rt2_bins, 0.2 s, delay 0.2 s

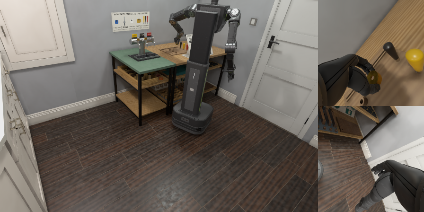R 164 -299 660, -7 -19 -98, 99 13 -10, 81, tips 13 -10 103, 18 89 104, 3 90 105, -11 90 102, -24 88 86. L 455 560 856, -1 0 -100, -57 -82 0, 29, tips 13 -18 104, 20 -60 105, 5 -60 105, -8 -36 47, -18 -35 43. Base. Camera -1886 -657 1515, 71 44 -55, 55 -83 5

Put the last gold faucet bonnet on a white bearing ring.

0 128 128 128 128 128 128 0 128 128 128 128 128 128 128 128 128 128 128 128 128 128 128 136 114 151 128 127 99 208 128 128 128 128 128 128 128 128 128 128 128 128 128 128 128 128 128 128
